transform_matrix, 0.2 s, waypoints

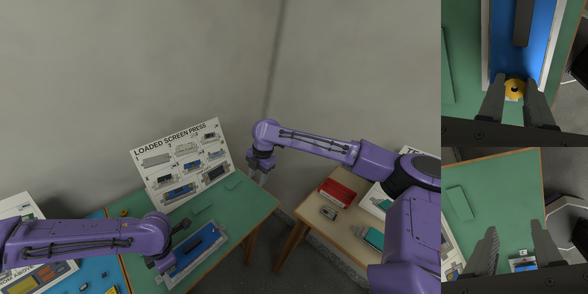R 509 -291 175, 0 0 -100, -93 -38 0, 44. L 367 70 50, 0 0 -100, -95 -31 0, 27. Base. Camera 132 -26 669, 75 -24 -62, -30 -95 0
right matrix: 0.375 -0.927 -0.001 0.509 -0.927 -0.375 -0.005 -0.291 0.004 0.003 -1.000 0.175; gripper: 0.044
left matrix: 0.306 -0.952 0.004 0.367 -0.952 -0.306 -0.002 0.070 0.003 -0.003 -1.000 0.050; gripper: 0.027
base: 0.000 0.000 0.000

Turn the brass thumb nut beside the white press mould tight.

right matrix: 0.361 -0.932 -0.004 0.510 -0.932 -0.361 0.003 -0.291 -0.004 0.003 -1.000 0.175
left matrix: 0.586 -0.810 0.004 0.368 -0.810 -0.586 0.000 0.070 0.002 -0.003 -1.000 0.051; gripper: 0.038
base: 0.000 0.000 0.001
